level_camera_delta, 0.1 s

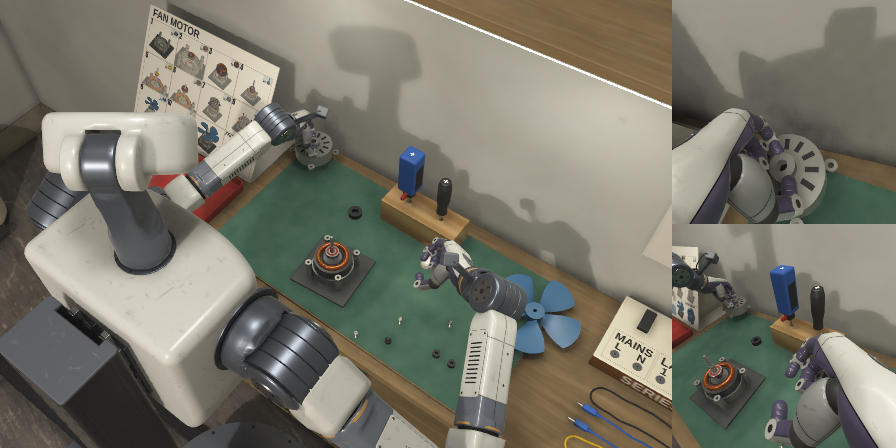R 130 1102 720, -68 71 20, 29 0 96, 16, tips 17 26 107, 17 69 107, 6 44 74, -10 40 66, -21 39 59. L -83 1217 1163, 34 94 2, 6 0 -100, 15, tips 18 -26 107, 17 -66 108, 7 -45 62, -10 -43 56, -22 -42 51. Base. Camera 2085, -2 80 60, 100 2 0

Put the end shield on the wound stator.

R500500500500500500501t500500500i500500500m500500500r500500500l500500500 L503478482500510500486t500491496i502511495m500500500r500500500l500500500 B500500500
